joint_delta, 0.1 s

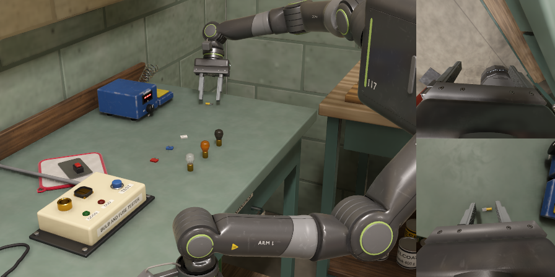R joints -10 78 56 118 -82 -106, 337 -669 928, 25 47 -85, 88 -47 0, 45. L joints 44 9 58 11 -101 6, 641 234 852, 0 0 -100, 0 -100 0, 110. Torso joints 755. Camera 837 962 1576, -26 -87 -42, -95 30 -2

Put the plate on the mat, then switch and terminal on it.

R510493493489496499500
